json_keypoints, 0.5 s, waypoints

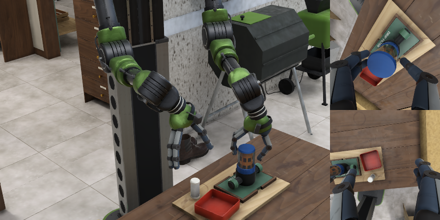R 650 -167 1059, 30 8 -95, 27 -96 0, 126, tips 0 -75 146, 12 74 147, -12 74 147. L 567 93 941, -16 -19 -97, 60 76 -25, 68, tips 0 43 146, 12 -42 147, -12 -42 147. Base. Camera 1780 -792 1844, -81 39 -44, 45 89 -4
{"right": {"points": [613.4, -177.0, 1172.5, 630.2, -96.4, 1058.6, 669.2, -237.2, 1058.5], "thumb": [0.0, -74.8, 145.6], "index": [11.5, 73.6, 146.7], "middle": [-11.5, 73.6, 146.7]}, "left": {"points": [585.7, 116.0, 1056.8, 593.0, 126.1, 929.6, 540.2, 59.8, 951.5], "thumb": [0.0, 43.0, 145.7], "index": [11.5, -41.6, 146.6], "middle": [-11.5, -41.6, 146.6]}, "base": [0.0, 0.0, 0.000]}

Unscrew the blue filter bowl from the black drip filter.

{"right": {"points": [613.4, -176.8, 1172.4, 630.3, -96.4, 1058.5, 669.3, -237.2, 1058.6]}, "left": {"points": [597.8, 89.5, 1057.5, 608.6, 89.6, 931.2, 529.0, 91.8, 951.0], "thumb": [0.0, 39.0, 145.7], "index": [11.5, -37.6, 146.7], "middle": [-11.5, -37.6, 146.7]}, "base": [0.2, 0.0, 0.000]}
